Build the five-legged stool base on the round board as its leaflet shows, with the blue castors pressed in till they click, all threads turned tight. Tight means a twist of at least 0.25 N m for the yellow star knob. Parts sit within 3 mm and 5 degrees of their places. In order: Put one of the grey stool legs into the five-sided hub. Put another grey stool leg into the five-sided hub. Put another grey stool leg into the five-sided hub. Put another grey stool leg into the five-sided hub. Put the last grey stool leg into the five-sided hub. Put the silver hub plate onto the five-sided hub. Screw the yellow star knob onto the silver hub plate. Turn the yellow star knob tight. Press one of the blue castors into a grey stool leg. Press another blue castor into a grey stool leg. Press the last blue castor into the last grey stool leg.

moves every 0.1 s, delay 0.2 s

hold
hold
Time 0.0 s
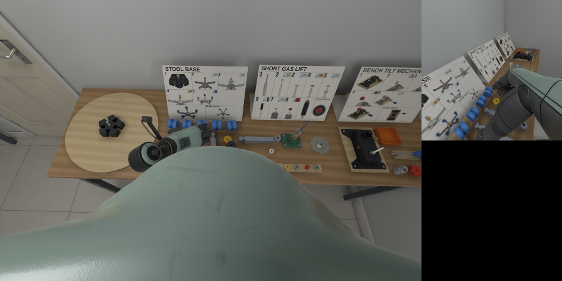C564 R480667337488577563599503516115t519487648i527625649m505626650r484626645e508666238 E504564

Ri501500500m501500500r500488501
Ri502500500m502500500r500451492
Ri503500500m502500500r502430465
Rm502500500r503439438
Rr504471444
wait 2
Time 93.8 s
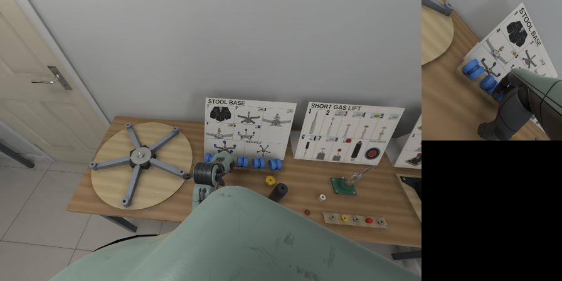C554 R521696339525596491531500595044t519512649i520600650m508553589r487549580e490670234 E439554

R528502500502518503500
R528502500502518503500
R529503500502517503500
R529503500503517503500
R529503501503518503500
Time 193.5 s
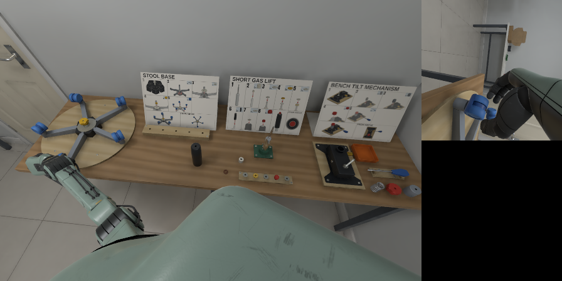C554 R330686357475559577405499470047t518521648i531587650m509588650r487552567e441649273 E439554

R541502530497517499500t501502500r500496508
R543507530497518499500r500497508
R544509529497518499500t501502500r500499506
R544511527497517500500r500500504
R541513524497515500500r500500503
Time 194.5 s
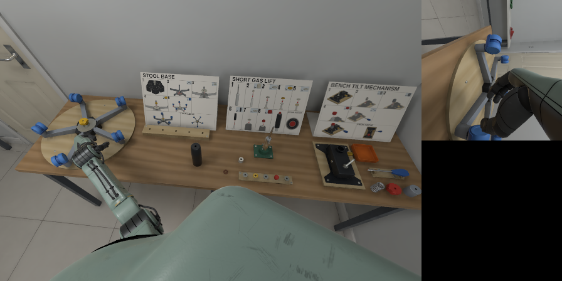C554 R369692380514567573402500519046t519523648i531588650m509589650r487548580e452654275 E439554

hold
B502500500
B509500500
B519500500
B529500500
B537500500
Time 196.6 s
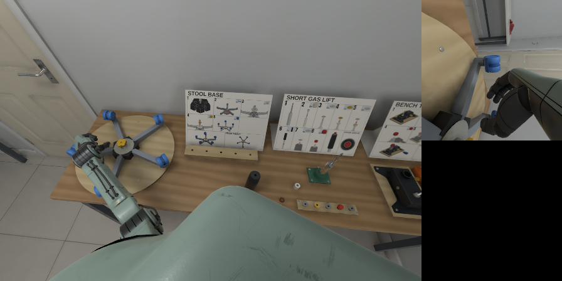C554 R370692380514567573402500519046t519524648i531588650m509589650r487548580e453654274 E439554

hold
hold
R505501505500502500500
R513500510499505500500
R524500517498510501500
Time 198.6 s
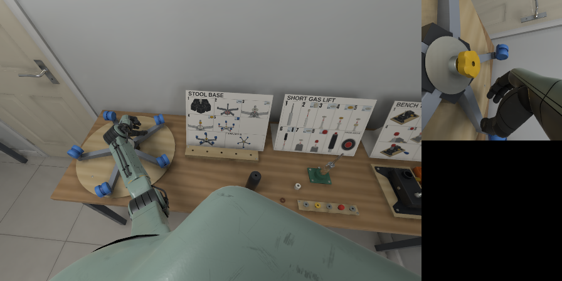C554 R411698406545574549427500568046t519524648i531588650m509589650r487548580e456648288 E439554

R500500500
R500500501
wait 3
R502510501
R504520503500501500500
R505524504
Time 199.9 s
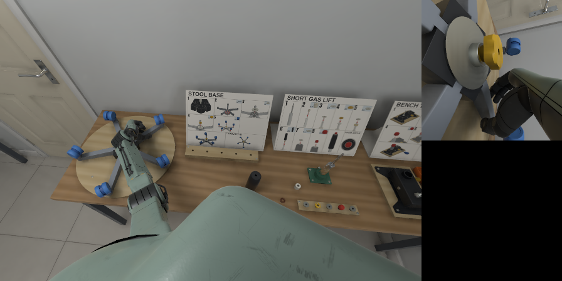C554 R414711409546574548427500569046t519524648i531588650m509589650r487548580e456645292 E439554

R493502506
R496502504i500503500
Ri500504501
R500501500i501505501
R502498498t501501500i501505501
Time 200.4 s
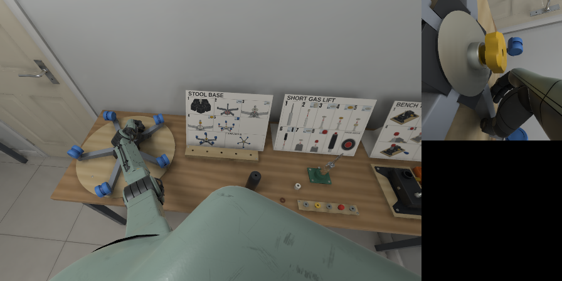C554 R411711412546574549427500569045t519523648i530586649m509589650r487548580e453641296 E439554

R504496495
R504492492
R504487491i500499500
R500481492i500498500
R496477494
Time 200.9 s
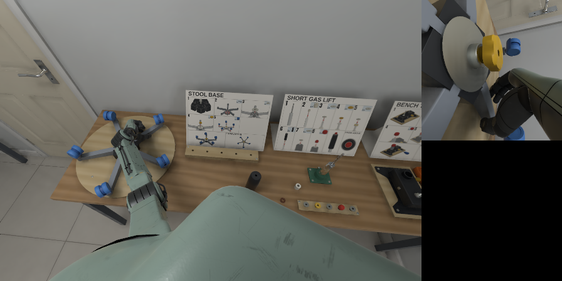C554 R413708409546575549427500569047t520524648i531591650m509589650r487548580e456646291 E439554

R495478496
R496482497
R498490497
hold
R500500500
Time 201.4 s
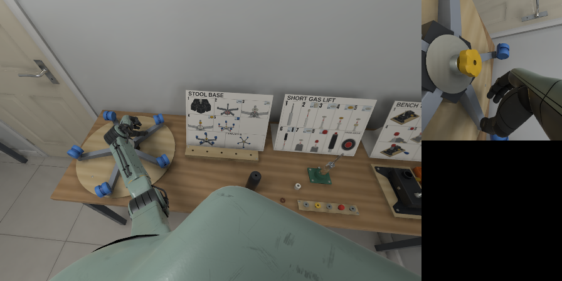C554 R411698406546574549427500569046t520524648i531589650m509589650r487548580e456648288 E439554

hold
hold
hold
R495497496t500496500i500503500m500504500
R489494491t500493500i500507500m500507500
R480489484t500490500i500510500m500510500
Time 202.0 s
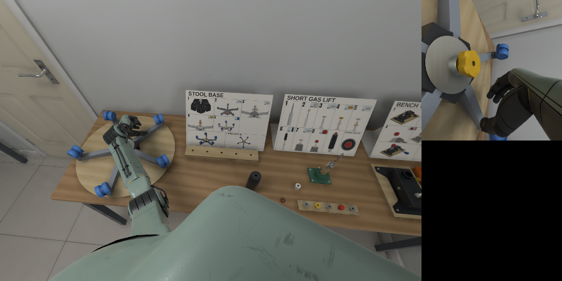C554 R411698406546574548427500569046t520524648i531589650m509589650r487548580e456648288 E439554

R472486478t500489500i500511500m500511500
R467483474t500491500i500508500
R466483472
R466482472
R465482473
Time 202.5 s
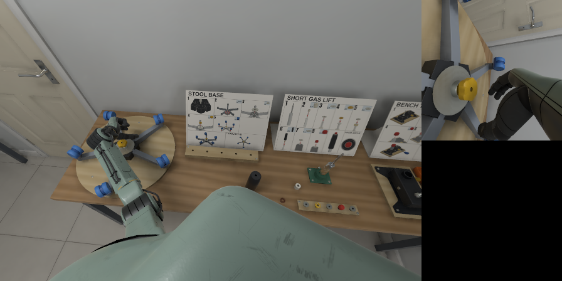C554 R397691395546574549427500569073t520510649i531602650m509602650r487548580e450649283 E439554

R467483474
R470485476
R477488482
R486493488
R493497495
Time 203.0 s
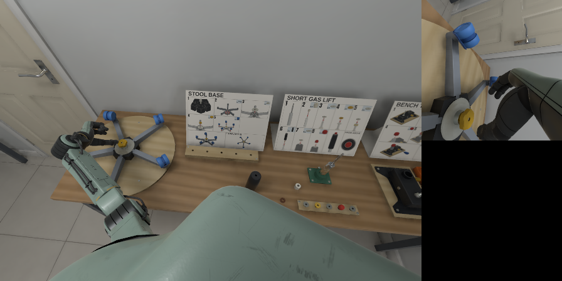C554 R379682381546574549427500569075t520509649i531603650m509603650r487548580e441646279 E439554

R498499499
hold
hold
hold
hold
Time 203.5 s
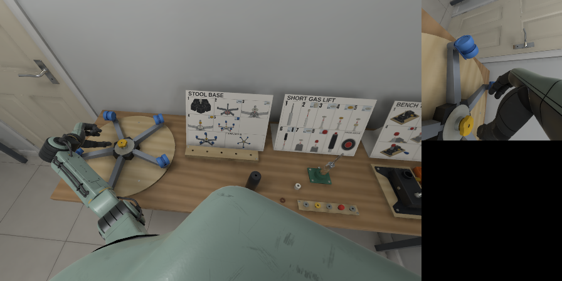C554 R377681379546574548427500569075t520509649i531603650m509603650r487548580e440646278 E439554

hold
hold
hold
hold
hold
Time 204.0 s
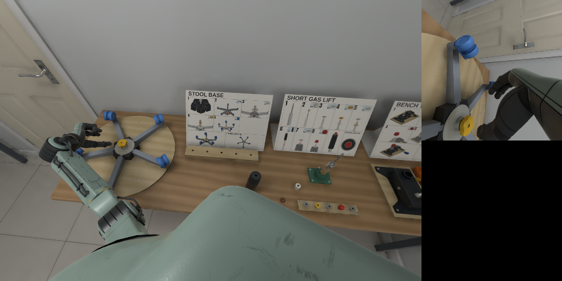C554 R377681379546574548427500569075t520509649i531603650m509603650r487548580e440646278 E439554

done
